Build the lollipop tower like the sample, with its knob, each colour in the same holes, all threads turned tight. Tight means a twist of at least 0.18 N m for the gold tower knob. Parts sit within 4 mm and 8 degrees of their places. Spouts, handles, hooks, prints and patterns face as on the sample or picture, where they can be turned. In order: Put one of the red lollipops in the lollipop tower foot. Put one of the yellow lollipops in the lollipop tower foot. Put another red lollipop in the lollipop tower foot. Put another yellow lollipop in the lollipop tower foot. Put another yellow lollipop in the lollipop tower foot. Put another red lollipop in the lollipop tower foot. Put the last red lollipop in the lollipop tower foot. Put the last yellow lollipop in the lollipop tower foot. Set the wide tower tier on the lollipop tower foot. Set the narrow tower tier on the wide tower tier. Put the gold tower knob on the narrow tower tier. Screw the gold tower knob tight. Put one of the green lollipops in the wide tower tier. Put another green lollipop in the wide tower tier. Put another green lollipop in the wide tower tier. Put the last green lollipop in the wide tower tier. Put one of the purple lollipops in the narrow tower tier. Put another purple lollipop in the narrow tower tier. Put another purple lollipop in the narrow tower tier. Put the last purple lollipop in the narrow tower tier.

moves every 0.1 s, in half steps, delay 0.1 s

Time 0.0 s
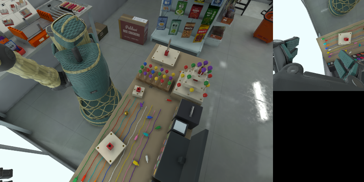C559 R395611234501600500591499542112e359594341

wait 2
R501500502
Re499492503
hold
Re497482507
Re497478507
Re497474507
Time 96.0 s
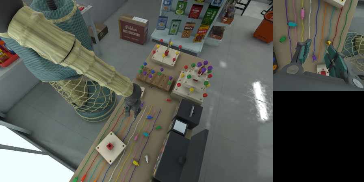C559 R492687321500600501420500560053e419534322

R439504411500504500500e500484526
R439502411e501490516
R439502411498504501500e501496506
R441504410e502500499
R440506412499502503500e501504494
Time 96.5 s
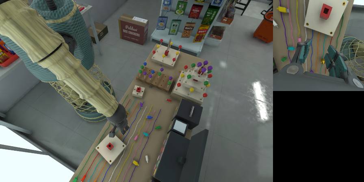C559 R475688296501600501422500563053e417530327

R444506419501504502500e501508490
R453506433e501510487
R467510452498502501500e507508489
R482516476e517510494
R495516492e523508500
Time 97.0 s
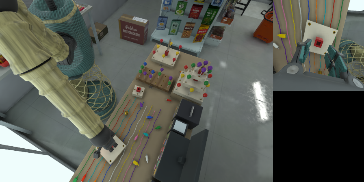C559 R462690276500600502424499565053e416532323

R500510500e524504504
R501504502e518500505
hold
hold
hold
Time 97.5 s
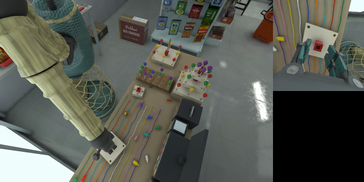C559 R461693274500600501424499565054e421534324

R501512502e517506501
R502524503e533514500
R504534502e531520490
R503538501e523522481
R500532500e516520480
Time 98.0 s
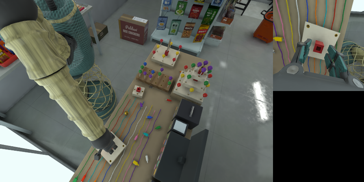C559 R462698275500600501424499565053e426536323

R499522503
R499512503
R499506503
hold
hold
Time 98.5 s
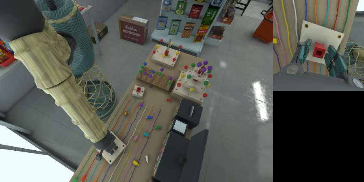C559 R461704275500600501424499565054e429540319

R501498502500500500460
R499498503500500500460
R498498501500500500460
R500500500500500500460
R500500500
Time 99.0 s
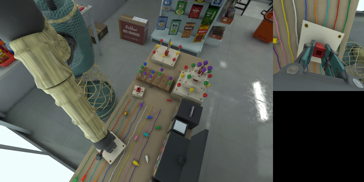C559 R461704275500600501424499565029e428540319

hold
R498498501
R498486501
R501470502
R503454508
R507442515e498466549
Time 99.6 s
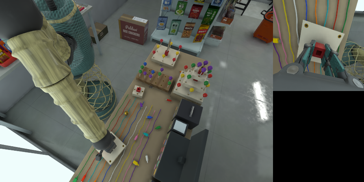C559 R462701275500600501424499565029e427538321

R514430529e506458570
R521422541e510454588
R524418546500498500500e516456596
R524422546e521462600
R522438543500498500500e514470583
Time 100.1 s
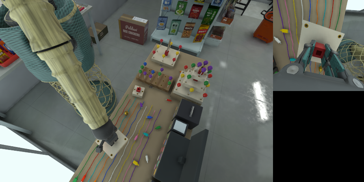C559 R466683283500600501424499565029e428527341

R521454537e502478560
R521468537e499484543
R522478543502498499500e501488539
R531482561e505488549
R540482579500496500500
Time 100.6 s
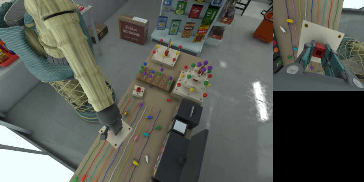C559 R472671294500600501423499564029e431521358

R546482589
R550482594500496500500
R550482594
R550482594502496499500e509494570
R548482595
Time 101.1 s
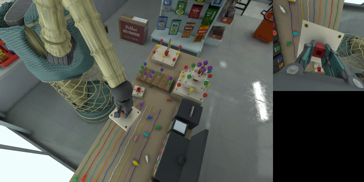C559 R484667317500600500421500561029e434518376

R551482596502496499500
R551482596
R551482596502498499500e506502570
R551482596500496500500
R552482595500496500500
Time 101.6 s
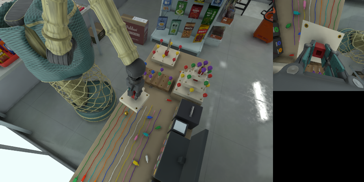C559 R498663343500600501419499559029e436517396

R550482594502496499500
R550482594502496499500e500508559
R551482593e499508550
R551482596502496499500
R551482596502496499500
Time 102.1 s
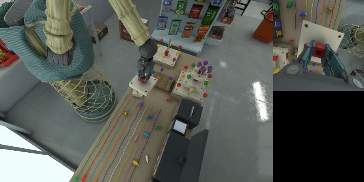C559 R512658368499600500417499556029e436519414

R550482594502496499500
R552482595e505514553
R552482595502496499500e503510536
R552482595500496500500e504504510
R551482593e507500489
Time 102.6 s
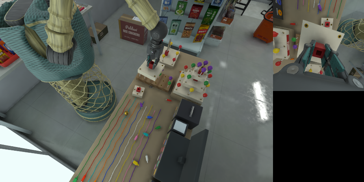C559 R526654394500600501415499553029e437523427

R551480593502498499500e510502486
R551482593502496499500e516504485
R551482593501496497500e522508493
R551482593502496499500e526510496
R550482594502496499500e529514498
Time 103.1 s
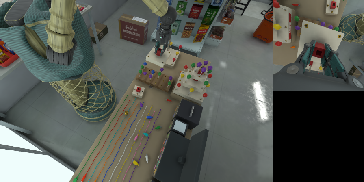C559 R540650420500600500414500550029e441524426

R552482595e533516496
R552482595502498499500e536520501
R550484594502496499500e539524499
R550488594e543528501
R550490591502496499500e545532515
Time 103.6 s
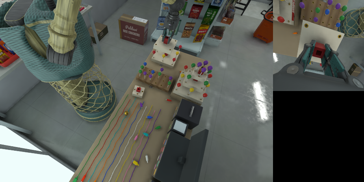C559 R553646446499600501412499547029e451530427

R549494590e549534510
R544500586501496497500e546538513
R537502571e536536520
R527504554e532528510
R515510531e527518495
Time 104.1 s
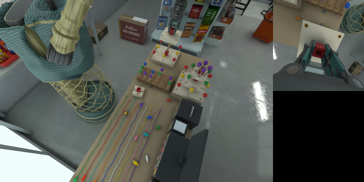C559 R566645469500600501411500545029e462540431

R506516510e520510487
hold
R497500499
hold
hold
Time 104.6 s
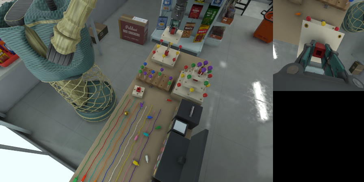C559 R568647473500600501411500545029e466542429

R502502499
hold
hold
R497500499
hold
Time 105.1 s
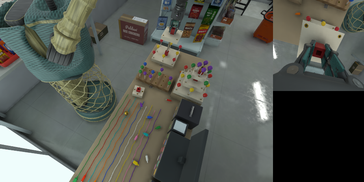C559 R568648473500600501410500545029e467542430

R500498500
hold
hold
R498500501
R498502501499498503500
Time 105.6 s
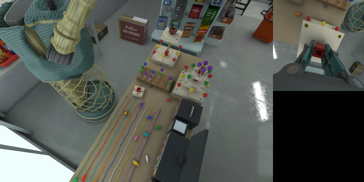C559 R568648473500600501411500545029e467542429

R499506503
R501510502
R498510501
R497508499
R500506500
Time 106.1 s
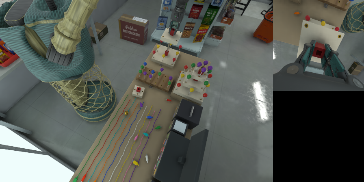C559 R568651473499600501410499544029e468544430

R500508500
R500510500
R498508501
R498508501
R498508501
